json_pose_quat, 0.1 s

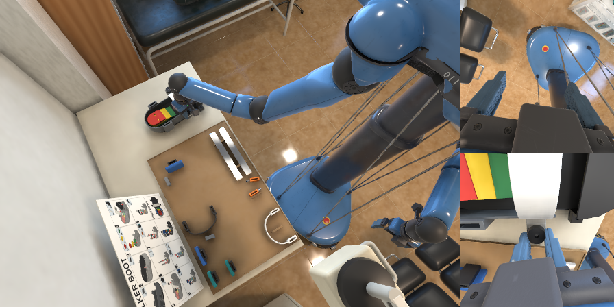R 248 -705 90, 0 -1 -100, -100 6 0, 25. L 165 216 105, 0 0 -100, 0 -100 0, 94. Base. Camera 563 -198 1121, -26 -22 -94, -63 78 -1
{"right": {"position": [0.248, -0.705, 0.090], "rotation": [0.003, 0.684, -0.730, 0.003], "gripper": 0.025}, "left": {"position": [0.165, 0.216, 0.105], "rotation": [0.000, -1.000, 0.000, 0.000], "gripper": 0.094}, "base": [0.000, 0.000, 0.000]}

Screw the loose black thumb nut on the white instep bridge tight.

{"right": {"position": [0.266, -0.688, 0.090], "rotation": [-0.001, 0.661, -0.750, 0.003], "gripper": 0.000}, "left": {"position": [0.166, 0.216, 0.104]}}
